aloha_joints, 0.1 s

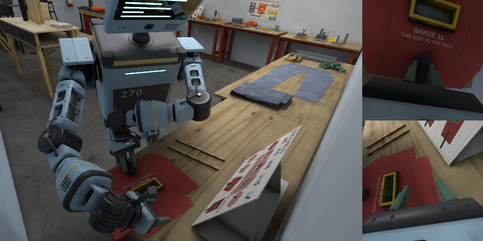R joints 85 21 -55 51 -78 87 -82, 593 -110 865, -23 70 -67, 97 25 -7, 67. L joints 101 -14 -102 95 -119 93 126, 343 -136 841, 31 7 -95, 24 -97 1, 27. Torso joints 428. Base. Camera 991 -276 1468, -75 41 -52, 44 89 7
[1.763, -0.243, -1.775, 1.666, -2.079, 1.632, 2.199, 0.24, 1.491, 0.361, -0.952, 0.884, -1.359, 1.527, -1.436, 0.61, 0.428, 0.000, 0.000, 0.000]

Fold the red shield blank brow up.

[1.756, -0.246, -1.786, 1.659, -2.083, 1.624, 2.198, 0.00, 1.483, 0.354, -0.953, 0.849, -1.363, 1.517, -1.466, 0.61, 0.427, 0.000, 0.000, 0.000]
